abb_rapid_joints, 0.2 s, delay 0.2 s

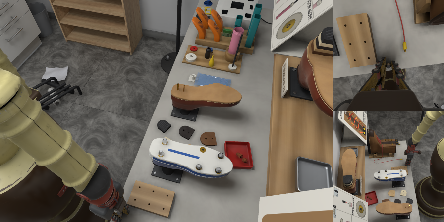R joints 0 -10 76 94 0 16 0, 417 2 29, 7 0 -100, 0 -100 0, 17. Torso joints 256. Camera 634 -109 854, -23 54 -81, 92 39 -1
MoveAbsJ [-0.2,-10.1,76.1,93.9,0.1,15.9,0.1], vmax, fine, tool0;
g_MoveTo 17.0;
Set_torso [255.9];

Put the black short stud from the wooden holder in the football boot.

MoveAbsJ [-1.8,-9.8,71.6,92.7,-1.2,22.9,34.4], vmax, fine, tool0;
g_MoveTo 12.6;
